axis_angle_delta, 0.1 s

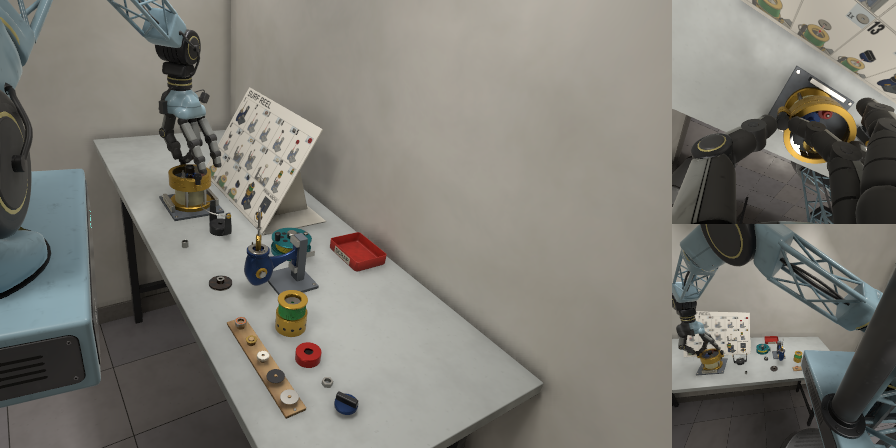R 395 762 128, 0 0 -100, 56 -83 0, 13, tips 0 -21 175, 30 94 176, 0 15 178, -30 99 175. Camera 199 -487 603, 43 77 -47, 90 -43 11

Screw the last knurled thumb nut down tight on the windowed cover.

position: 0.0 0.0 0.0; rotation: 0.00 0.00 1.00 4.1; gripper: 0.0; index: 0.0 0.0 0.0; middle: 0.0 0.0 0.0; ring: 0.0 0.0 0.0
